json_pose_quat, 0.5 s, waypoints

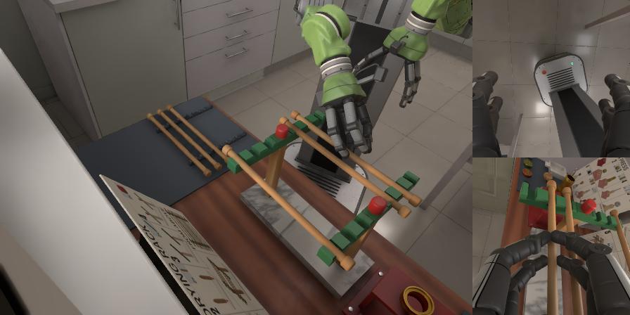R 599 102 231, 55 59 -59, 83 -32 46, 0, tips 18 -7 146, 18 7 145, -18 13 146, -18 -12 147. L 301 96 213, 6 -13 -99, -30 -95 10, 126, tips 18 74 147, 18 -74 147, -18 -74 147, -18 74 147. Base. Camera 1111 96 652, -62 -31 -72, -50 87 5
{"right": {"position": [0.599, 0.102, 0.231], "rotation": [0.048, -0.673, -0.583, -0.452], "gripper": 0.000, "thumb": [0.018, -0.007, 0.146], "index": [0.018, 0.007, 0.145], "middle": [-0.018, 0.013, 0.146], "ring": [-0.018, -0.012, 0.147]}, "left": {"position": [0.301, 0.096, 0.213], "rotation": [0.057, 0.986, -0.152, 0.042], "gripper": 0.126, "thumb": [0.018, 0.074, 0.147], "index": [0.018, -0.074, 0.147], "middle": [-0.018, -0.074, 0.147], "ring": [-0.018, 0.074, 0.147]}, "base": [0.000, 0.000, 0.000]}

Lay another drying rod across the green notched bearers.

{"right": {"gripper": 0.021, "thumb": [0.018, -0.018, 0.147], "index": [0.018, 0.018, 0.147], "middle": [-0.018, 0.018, 0.146], "ring": [-0.018, -0.019, 0.147]}}
